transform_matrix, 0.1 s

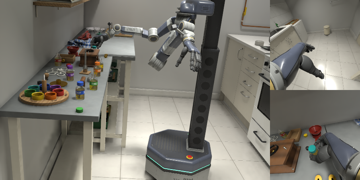R 735 -75 82, 11 73 -67, 99 -14 0, 22, tips 15 21 124, 15 71 125, 6 43 74, -10 40 66, -21 39 60. L 63 645 185, 24 34 -91, 64 -76 -12, 96, tips 15 12 123, 21 -106 124, 4 -106 125, -13 -107 122, -28 -104 102. Base. Camera 117 2079 546, 12 -93 -34, -99 -15 7
right matrix: 0.095 0.990 0.107 0.735 0.664 -0.144 0.734 -0.075 0.742 0.001 -0.671 0.082; gripper: 0.022; thumb: 0.015 0.021 0.124; index: 0.015 0.071 0.125; middle: 0.006 0.043 0.074; ring: -0.010 0.040 0.066; little: -0.021 0.039 0.060
left matrix: 0.733 0.638 0.236 0.063 0.553 -0.760 0.341 0.645 0.397 -0.120 -0.910 0.185; gripper: 0.096; thumb: 0.015 0.012 0.123; index: 0.021 -0.106 0.124; middle: 0.004 -0.106 0.125; ring: -0.013 -0.107 0.122; little: -0.028 -0.104 0.102
base: 0.000 0.000 0.000

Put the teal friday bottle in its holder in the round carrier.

right matrix: 0.095 0.990 0.107 0.735 0.664 -0.143 0.734 -0.074 0.741 0.001 -0.671 0.082; gripper: 0.016; thumb: 0.015 0.023 0.124; index: 0.015 0.066 0.125; middle: 0.006 0.044 0.074
left matrix: 0.732 0.638 0.237 0.063 0.552 -0.760 0.342 0.646 0.398 -0.120 -0.909 0.185
